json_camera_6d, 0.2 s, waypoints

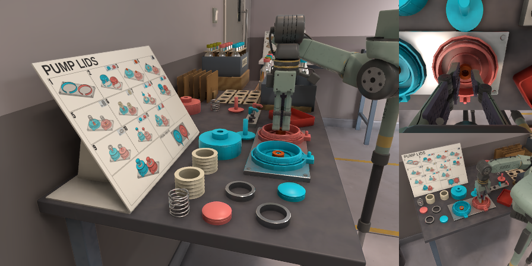R 230 -30 798, 2 94 35, 29 -34 89, 19. Base. Camera 315, -2 -94 -35
{"arm": {"position": [0.230, -0.030, 0.798], "rotation": [-0.955, -0.083, 0.284, 0.295, -0.344, 0.891], "gripper": 0.019}, "base": [0.000, 0.000, 0.000]}

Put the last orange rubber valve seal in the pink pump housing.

{"arm": {"position": [0.230, -0.030, 0.798], "rotation": [-0.958, -0.079, 0.277, 0.287, -0.344, 0.894], "gripper": 0.014}, "base": [0.000, 0.000, 0.000]}
